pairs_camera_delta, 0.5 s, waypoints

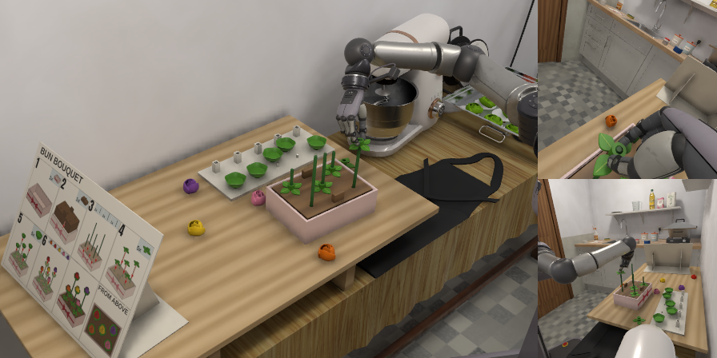R 213 -94 1544, 29 87 40, -60 49 -63, 5, tips 13 28 105, 13 53 105, 5 37 56, -8 35 50. Base. Camera 1167, 2 -80 -59

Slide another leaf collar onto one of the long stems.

position x=-5 y=+74 z=+55 grip=-5 thumb thumb_x=+1 thumb_y=+4 thumb_z=-1 index index_x=+1 index_y=-4 index_z=-1 middle middle_x=+0 middle_y=+1 middle_z=+0 ring ring_x=+0 ring_y=+0 ring_z=+0 | base forward=+0 left=+0 turn_left=+0.0
